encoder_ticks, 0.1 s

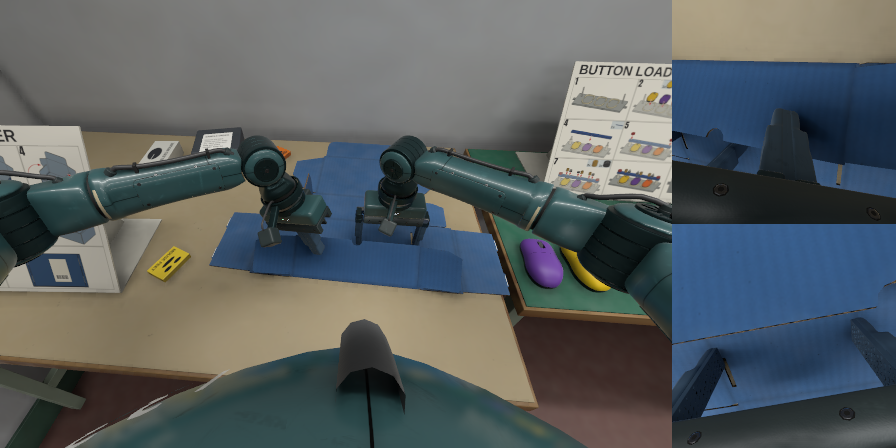R joints 68 18 -82 75 69 -86 56, 516 -71 15, 0 0 -100, 0 100 0, 110. L joints 69 36 -82 98 84 -70 40, 455 71 54, -2 -35 -94, 31 89 -34, 0. Torso joints 367. Base. Head 5 48. Camera 109 6 513, 66 5 -75, 8 -100 0
2823,2255,1120,2897,2838,1074,2681,110,2828,2461,1114,3160,3001,1253,2504,0,367,0,0,2048,2100,2596

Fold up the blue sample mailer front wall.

2821,2253,1117,2893,2834,1079,2679,110,2825,2456,1111,3155,2997,1253,2504,0,367,0,0,2048,2099,2595
